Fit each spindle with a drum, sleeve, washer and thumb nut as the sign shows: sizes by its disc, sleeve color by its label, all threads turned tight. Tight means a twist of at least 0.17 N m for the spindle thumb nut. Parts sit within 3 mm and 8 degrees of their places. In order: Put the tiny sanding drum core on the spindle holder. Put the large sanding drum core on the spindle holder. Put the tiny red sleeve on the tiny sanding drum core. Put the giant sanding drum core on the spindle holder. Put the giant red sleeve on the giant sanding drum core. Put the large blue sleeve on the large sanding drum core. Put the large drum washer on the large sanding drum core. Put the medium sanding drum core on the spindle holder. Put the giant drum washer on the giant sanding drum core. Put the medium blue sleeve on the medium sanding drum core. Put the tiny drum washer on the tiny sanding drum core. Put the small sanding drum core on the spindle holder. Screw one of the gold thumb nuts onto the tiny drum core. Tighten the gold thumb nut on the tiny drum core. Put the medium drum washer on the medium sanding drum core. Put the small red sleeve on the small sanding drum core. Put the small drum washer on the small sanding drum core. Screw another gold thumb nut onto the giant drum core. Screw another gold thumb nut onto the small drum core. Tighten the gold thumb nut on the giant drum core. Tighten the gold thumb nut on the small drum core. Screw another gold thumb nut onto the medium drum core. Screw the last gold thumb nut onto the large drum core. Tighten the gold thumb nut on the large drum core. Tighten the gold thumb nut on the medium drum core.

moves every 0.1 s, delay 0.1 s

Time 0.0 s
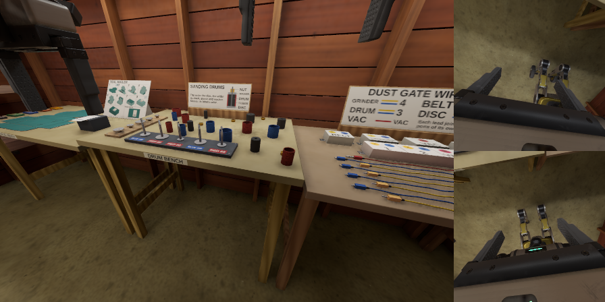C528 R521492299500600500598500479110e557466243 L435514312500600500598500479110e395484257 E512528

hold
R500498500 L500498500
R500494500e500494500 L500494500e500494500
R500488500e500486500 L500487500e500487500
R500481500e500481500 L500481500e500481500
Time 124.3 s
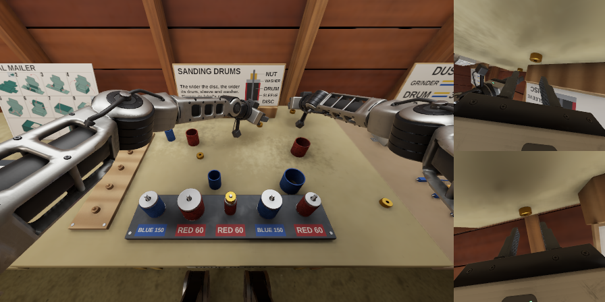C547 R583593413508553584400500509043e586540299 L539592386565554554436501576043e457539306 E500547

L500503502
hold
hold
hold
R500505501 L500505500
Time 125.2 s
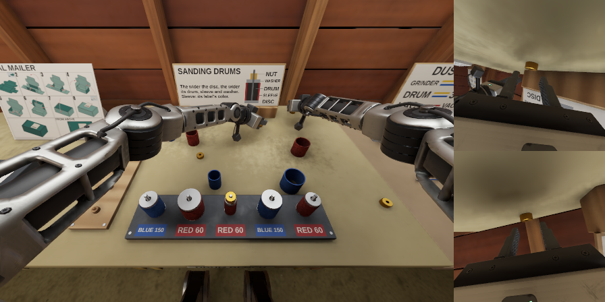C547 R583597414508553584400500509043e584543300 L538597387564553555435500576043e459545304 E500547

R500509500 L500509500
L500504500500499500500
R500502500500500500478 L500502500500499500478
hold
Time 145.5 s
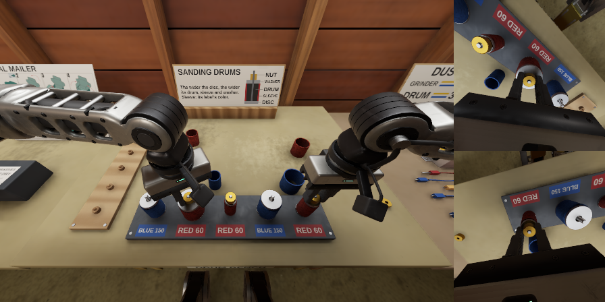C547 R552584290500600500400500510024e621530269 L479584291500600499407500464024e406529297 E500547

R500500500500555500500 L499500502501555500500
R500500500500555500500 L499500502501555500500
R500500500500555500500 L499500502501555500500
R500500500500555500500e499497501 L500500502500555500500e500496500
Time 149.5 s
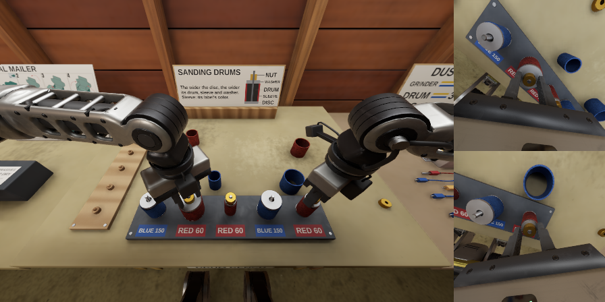C547 R552584290500600500573500568032e621530269 L478584291500600500568500573033e407530297 E500547

R500500500500467500500 L500500500500467500500e500497501
L500500500500488500500
hold
R500500500500500500481 L500500500500500500481
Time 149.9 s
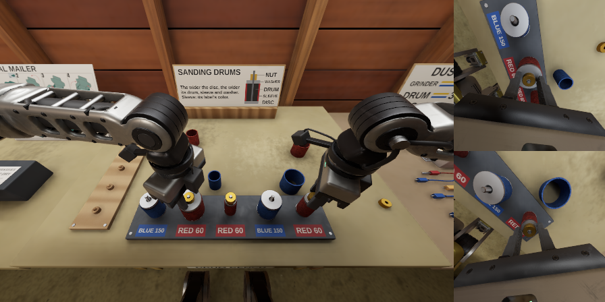C547 R552584290500600500550500586032e621531269 L478584291500600500543500590033e407529297 E500547

hold
L500500500
hold
R500500500500504500500 L500500501500504500500
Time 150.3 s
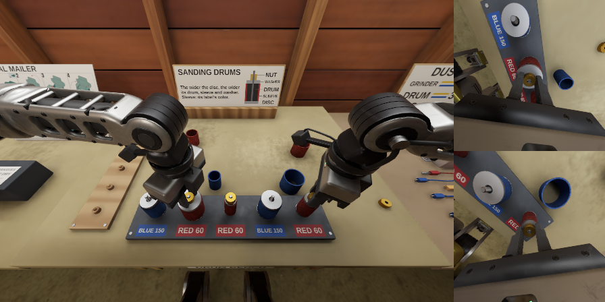C547 R552584290500600500550500587024e621531269 L478584291500600500543500590023e407529297 E500547

R500500500500523500500e499495501 L500500501500523500500
R500500500500544500500 L500500501500544500500
R500500500500554500500 L500500500500554500500
R500500499500556500500 L500500500500556500500
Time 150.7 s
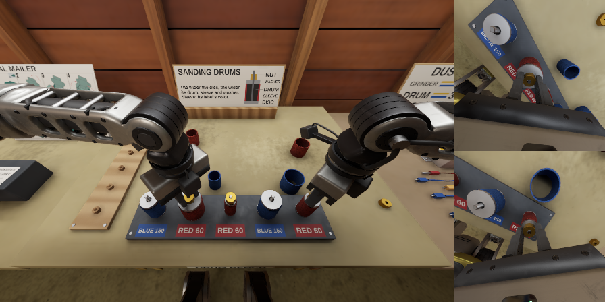C547 R552584290500600500587500549024e621530269 L478584291500600500583500556023e407529297 E500547

R500500499500556500500 L500500500500557500500
R500500499500556500500 L500500500500557500500e499499500
R500500500500556500500 L500500500500556500500
R500500499500556500500 L499500500499556500500
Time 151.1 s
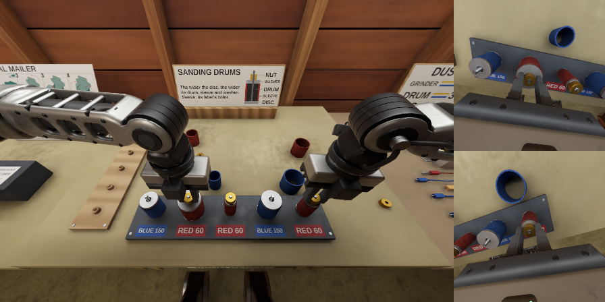C547 R552584290500600500595500469024e621530269 L479584291500600500597500476023e407529297 E500547

R500500499500557500500e500497500 L499500500499556500500
R500500499500557500500 L499500500500556500500
R499500500500556500500 L499500500500556500500e499498500
R499500500500556500500 L499500500500556500500
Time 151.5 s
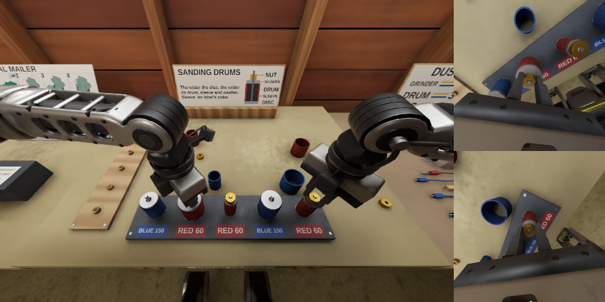C547 R552584290500600500550500413024e621530269 L479584291500600500557500418023e407530297 E500547

R499500500500556500500 L499500500500556500500
R499500500500556500500 L499500501500556500500
R499500500500556500500e499498501 L498500501500557500500e499499500
R499500500500556500500 L498500501500557500500
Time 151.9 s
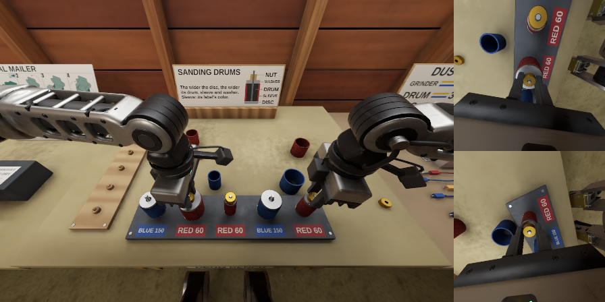C547 R552584290500600500461500408024e620530269 L479584291500600500467500406023e407529297 E500547

R499500500500556500500 L498500501500556500500
R499500500500556500500 L499500501500556500500
R499500500500557500500 L499500502500556500500e500497500
R499500500500557500500 L499500502500556500500
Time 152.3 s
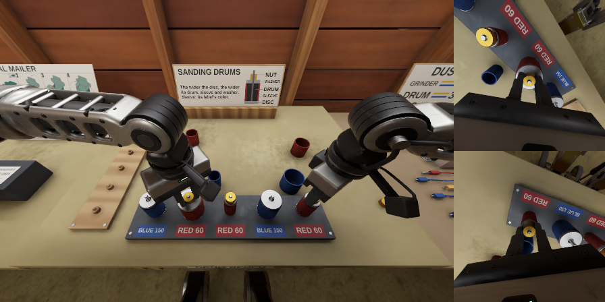C547 R552584290500600500406500467024e621530269 L479584291500600500408500461023e406529297 E500547

R499500500500556500500e501498500 L499500502500556500500
R500500500500556500500 L499500502500556500500
R500500500500556500500 L499500502500556500500
R500500500500556500500 L499500502500556500500
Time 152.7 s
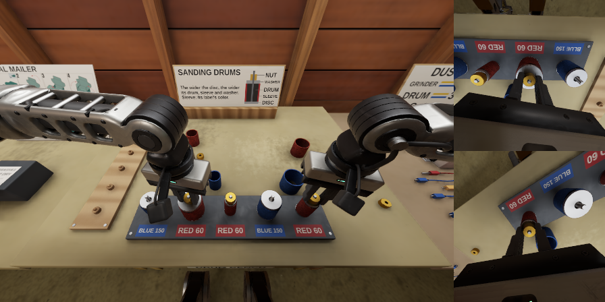C547 R552584290500600500408500538024e621530269 L478584291500600500405500532023e406529297 E500547

R500500500500556500500e500498500 L500500502500556500500
R500500500500553500500 L500500502500553500500e500497501
R500500500500539500500 L500500502500538500500
R500500500500522500500 L500500501500521500500
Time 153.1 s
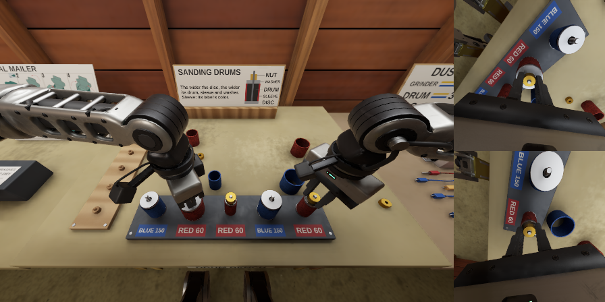C547 R552584290500600500461500592024e621530269 L478584291500600500454500589023e407529297 E500547

R500500500500511500500 L500500501500510500500
R500500500500506500500 L500500501500506500500
hold
hold
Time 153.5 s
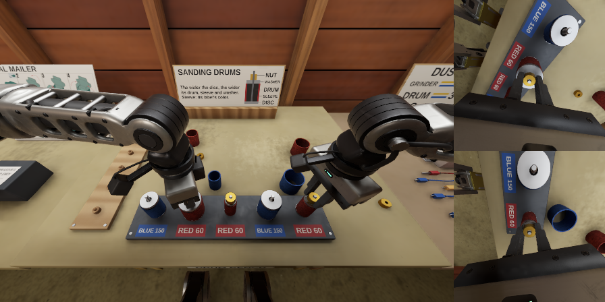C547 R552584290500600500473500596023e621530269 L479584291500600499466501594023e407529297 E500547

R501500500500502500512 L499500501501502500512
hold
hold
hold
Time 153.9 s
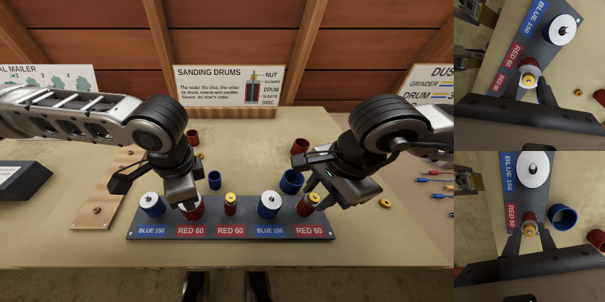C547 R552584290500600500474500597035e621530269 L478584291500600500468500595035e407529297 E500547

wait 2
R500499500500499500500 L500498500500499500500
R500493500500495500500 L500492501500494500500
R502486501500488500500 L500486503500487500500
R508483501500479500500 L500483509500479500500
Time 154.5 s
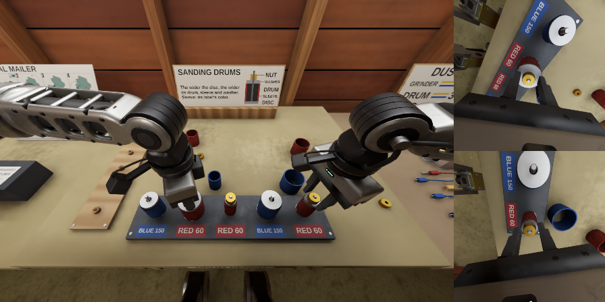C547 R552583290500600500471500596035e621530269 L478583291500600500464500593035e407528297 E500547

R515484501499472500500 L500484518500472500503
R524491502500468500500 L499495529500467500500
R532500503500465500503 L499506538500465500500
R537508503500464500500 L499514543500465500500e503504502
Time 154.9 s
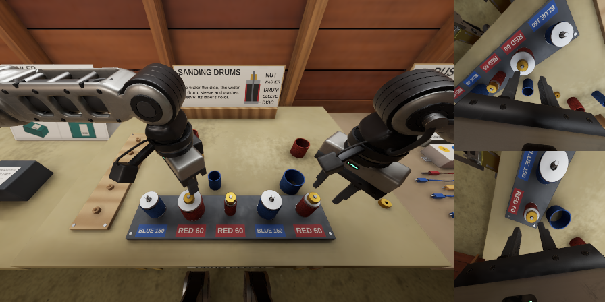C547 R560577291500600500433500574035e626528258 L478578301500600500427500568038e406526297 E500547

R540512504500464500500 L499517545500465500500
R541513504500464499500 L498518546500465500500
R541513504500464499500 L498519546500465500503
R541513504500464500500 L498518546501465500500
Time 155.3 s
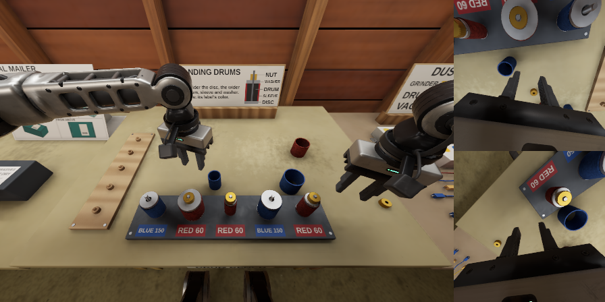C547 R577582292500600500405500530038e630529241 L478585320500600499402500522038e410529299 E500547

R541513504500464500500 L499517543501467500500
R541512504501464500503 L499516537501472500500
R541512504501464500500 L500515529501478500500
R540513504500465500500 L500513518501486500500
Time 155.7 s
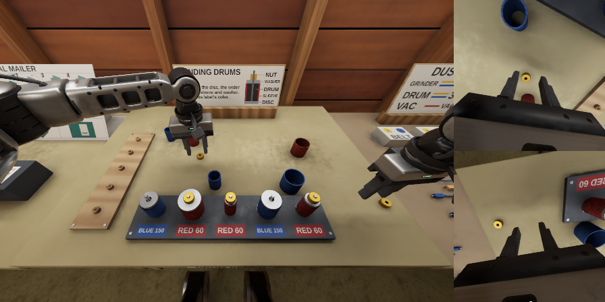C547 R595587294500600500402500479041e630528230 L477592337500600499403500477041e415533302 E500547

R538513504500466500500 L500511509501494500500e505503502
R533512503500471500500 L500507503500498500500e502498501
R527511502500477499500 Le500498500
R517511501500485499500
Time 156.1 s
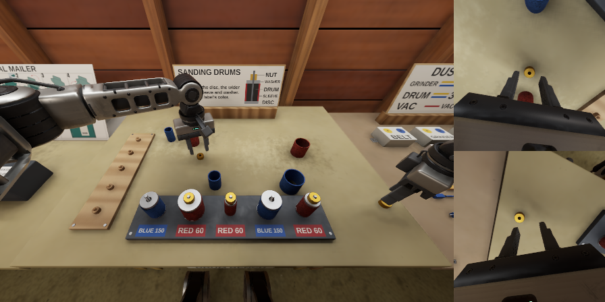C547 R610592295500600499422499438041e630527227 L477596341500600500406500467041e417534302 E500547

R508510501501492500500 L500500500
R503506501
R501502500500499500500
R500501500
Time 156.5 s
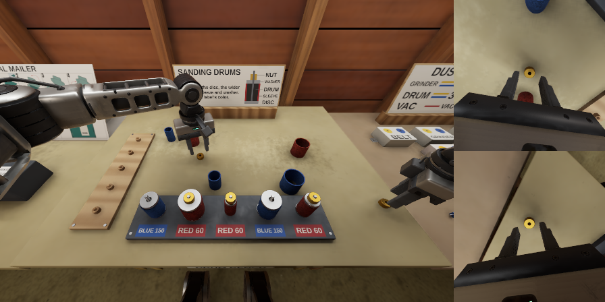C547 R614596296500600500429500430041e630527227 L477596341500600500406500467041e417534302 E500547

hold
hold
hold
R499505500 L500505500
R499511500 L500511500
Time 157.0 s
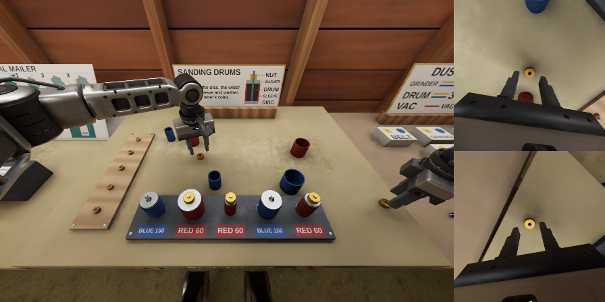C547 R614596295500600500429500430041e630527227 L477596341500600500405500467041e417534302 E500547

R500515500 L499516500
R500516500 L499517500
R500514500 L500514500
R500509500 L500509500
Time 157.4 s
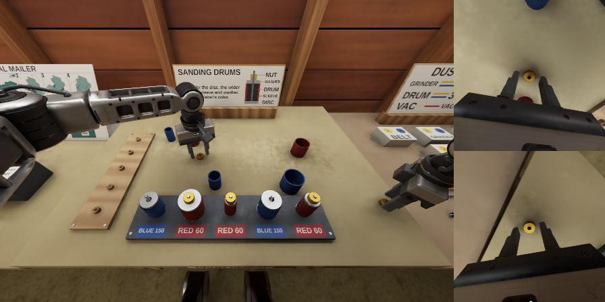C547 R613603295500600500429500430041e630528229 L477603341500600500405500467041e417537302 E500547

R500504500 L500504500
R500502500500500500480 L500501500500500500479
hold
R500500500
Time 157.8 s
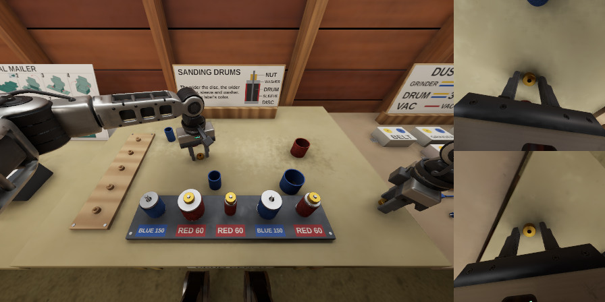C547 R613605296500600500429500430033e630528229 L477604341500600500405500467024e417538302 E500547

hold
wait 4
R500498500500499500500 L500499500501499500500
R500490500500495500500 L500492499501495500500
R500480500500488500500e501501493 L498483498500489500500
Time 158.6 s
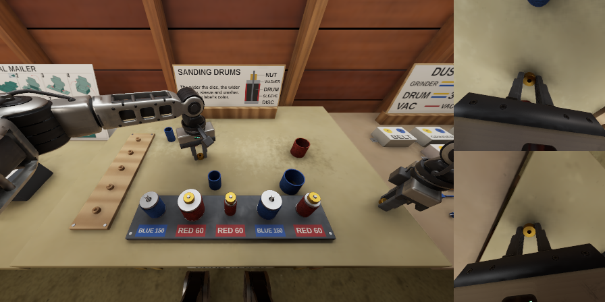C547 R613604295500600500430500429024e630528229 L477604341500600500406500466024e417538302 E500547

R499466499500480500500e500500491 L495476491500480500500
R497455500500472500500e500499492 L493472483499472500500
R490454499500467500500e500500497 L489474475499468500500
R480462498500464500500 L486479469500466500500
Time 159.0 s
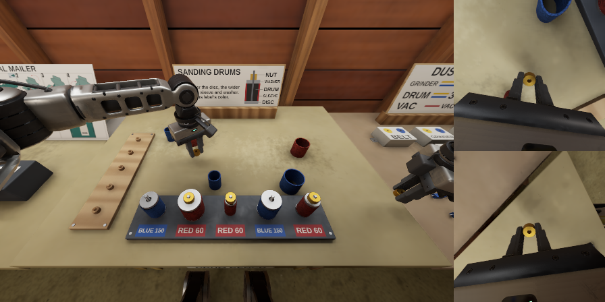C547 R612588295500600500457500410024e630528226 L475593336500600500422500438024e413534301 E500547

R466475498500463500500 L484483464500465500500
R454486497500463500500 L483484463499464500500
R447493497499463500500 L484485463499464500500e477490484
R445495497499464500500 L484485462499465501500
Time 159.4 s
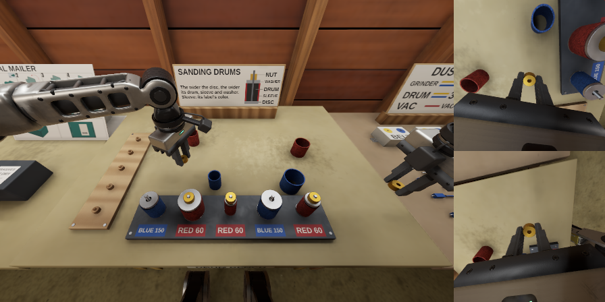C547 R596578294500600500511500401024e630528229 L468586321501600501463501407024e402531294 E500547

R445496496500464500500 L483485462499465500500
R445497496500463500500 L483484463499465500500
R444497496500463500500 L484485463499466500500
R444496496500464501500 L485486465499467500500
